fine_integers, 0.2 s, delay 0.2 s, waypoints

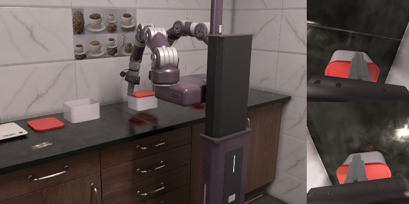R 583 -153 950, 17 -6 -98, -98 2 -18, 0. L 586 40 952, 17 10 -98, 99 -2 17, 0. Base. Camera -1072 1117 1411, 77 -59 -25, -60 -80 0
58252,-15283,94956,-21308,21824,-2569,0,58563,3954,95232,21947,21596,2952,0,0,0,0

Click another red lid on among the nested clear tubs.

58232,-14460,94007,-21366,21671,-2473,0,58556,2999,94316,21648,21396,2444,0,-5,-13,3
